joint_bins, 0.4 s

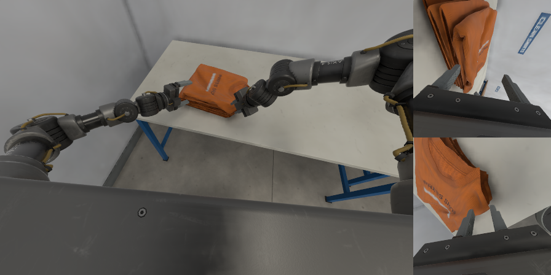R joints 95 23 -119 100 -37 -21 34, 603 -91 111, 43 31 -85, -67 -52 -53, 35. L joints 49 45 -73 103 -3 -18 -26, 641 143 150, 73 -61 -31, 23 -20 95, 95. Torso joints 766. Base. Head 5 60. Camera 117 5 645, 50 4 -87, 9 -100 0

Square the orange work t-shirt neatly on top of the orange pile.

122 130 126 150 135 84 150 82 127 128 128 127 129 128 127 220 129 128 128 128 128 128
